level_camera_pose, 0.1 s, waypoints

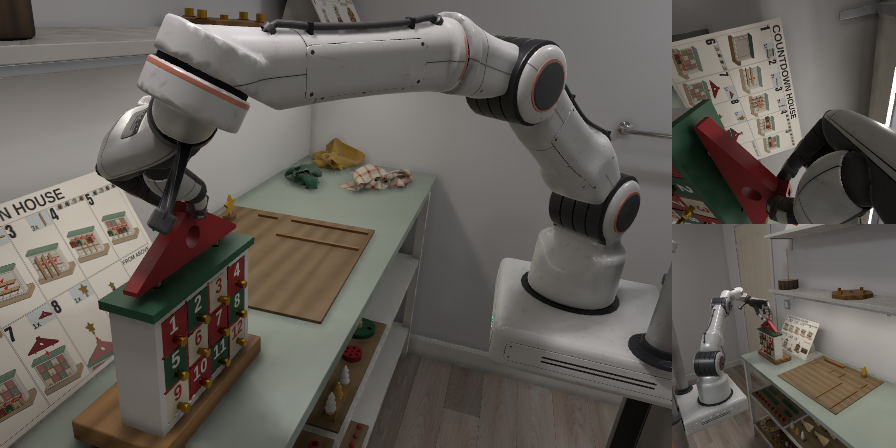R -184 249 635, 20 71 67, -95 -3 32, 4, tips 21 49 176, 22 84 178, 9 64 90, -14 60 79, -31 60 72. Base. Camera 1427, 3 38 92, 100 -7 0
R454562409520571567405497532004t500500500i500500500m500500500r500500500l500500500 B500500500

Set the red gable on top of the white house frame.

R454564409522570568405498533000t502518494i503482494l501500500
